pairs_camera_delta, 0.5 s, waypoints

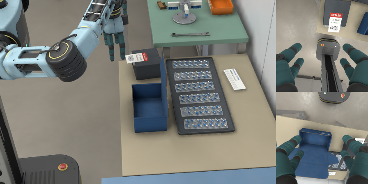R -82 -152 1571, 3 78 63, -23 -61 76, 83, tips 19 -49 131, 19 50 131, -19 50 131, -19 -50 131. L -82 -343 1807, 4 78 63, 23 60 -76, 83, tips 19 50 131, 19 -49 131, -19 -49 131, -19 50 131. Base. Camera 1961, -3 -78 -63

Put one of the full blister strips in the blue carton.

R: position x=+4 y=+1 z=+1 rotation rx=+0.1 ry=-0.1 rz=+0.2 grip=+1 thumb thumb_x=+0 thumb_y=+0 thumb_z=+0 index index_x=+0 index_y=+0 index_z=+0 middle middle_x=+0 middle_y=+0 middle_z=+0 ring ring_x=+0 ring_y=+0 ring_z=+0 | L: position x=+4 y=+1 z=+1 rotation rx=+0.1 ry=-0.2 rz=+0.2 grip=+1 thumb thumb_x=+0 thumb_y=+0 thumb_z=+0 index index_x=+0 index_y=+0 index_z=+0 middle middle_x=+0 middle_y=+0 middle_z=+0 ring ring_x=+0 ring_y=+0 ring_z=+0 | base forward=+77 left=-21 turn_left=-2.7
